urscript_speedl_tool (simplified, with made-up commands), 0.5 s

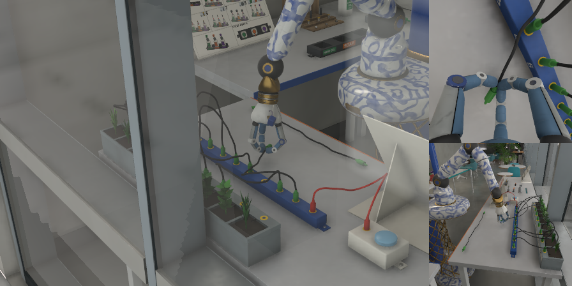R 95 973 1760, -11 97 -23, -91 0 43, 3, tips 0 -14 132, 2 2 132, -9 6 131. Base. Camera 1013, -2 47 88, 100 5 0

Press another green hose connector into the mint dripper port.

speedl(in_tool([0.011, -0.003, -0.042, 0.00, 0.00, 0.00]), a=5)
rq_move(254)
set_thumb([0.000, 0.000, 0.000])
set_index([0.000, 0.000, 0.000])
set_middle([0.000, 0.000, 0.000])
set_base([0.000, 0.000, 0.000])
